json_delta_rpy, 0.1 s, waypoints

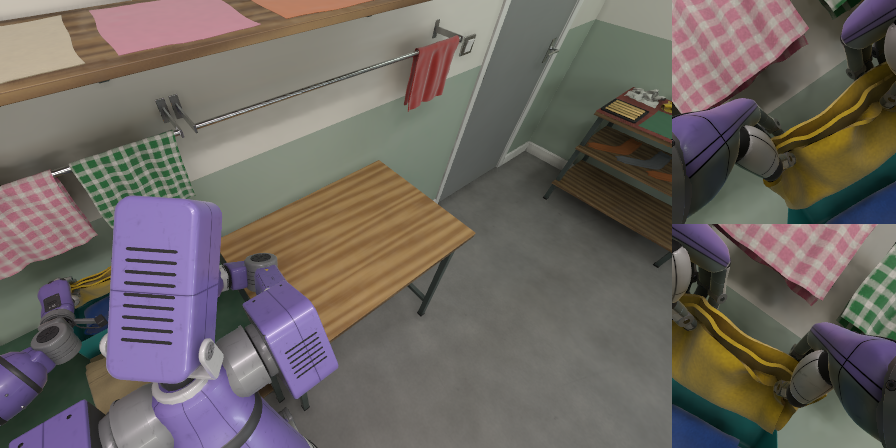R 577 63 233, 64 4 -77, 77 6 64, 6, tips 16 41 122, 19 62 126, 3 61 125, -13 58 122. L 576 206 234, 64 -2 -77, -77 2 -64, 0, tips 20 -44 122, 24 -63 126, 4 -56 124, -12 -53 122. Base. Camera -209 -94 1052, 52 -40 -75, -59 -81 2

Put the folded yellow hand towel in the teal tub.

{"right": {"position": {"x": 20.2, "y": 0.6, "z": -14.7}, "rotation": {"roll": 0.2, "pitch": 0.5, "yaw": -0.4}, "grip": 0.00, "thumb": {"thumb_x": 4.0, "thumb_y": 31.7, "thumb_z": -17.9}, "index": {"index_x": 0.6, "index_y": -24.5, "index_z": -10.3}, "middle": {"middle_x": 1.3, "middle_y": -9.9, "middle_z": -5.0}, "ring": {"ring_x": 0.8, "ring_y": -2.6, "ring_z": -1.0}}, "left": {"position": {"x": 20.9, "y": 0.8, "z": -15.8}, "rotation": {"roll": 0.3, "pitch": 0.2, "yaw": -0.7}, "thumb": {"thumb_x": 0.0, "thumb_y": -27.3, "thumb_z": -16.4}, "index": {"index_x": -4.5, "index_y": 26.1, "index_z": -11.2}, "middle": {"middle_x": 0.9, "middle_y": 9.4, "middle_z": -4.8}, "ring": {"ring_x": 0.1, "ring_y": -0.7, "ring_z": 0.0}}, "base": {"forward": -0.7, "left": -0.3, "turn_left": 0.0}}
